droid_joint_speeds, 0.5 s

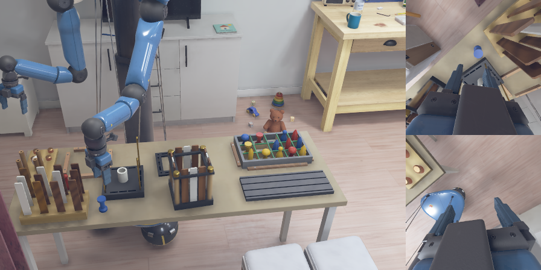R joints 40 -8 128 0 -114 -40, 312 -410 161, 8 -7 -99, 0 -100 7, 94. L joints -1 36 70 0 -106 -25, 636 207 175, -1 1 -100, -43 -90 0, 48. Torso joints 736. Base. Camera 1648 875 1226, -78 -22 -59, -28 96 1

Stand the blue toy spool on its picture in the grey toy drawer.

[0.00, 0.00, 0.00, 0.00, 0.00, 0.00, 0.00, -0.06, 0.01, -0.47, 0.00, 0.46, -0.06, 0.49, 0.000, 0.000, 0.000, 0.000]
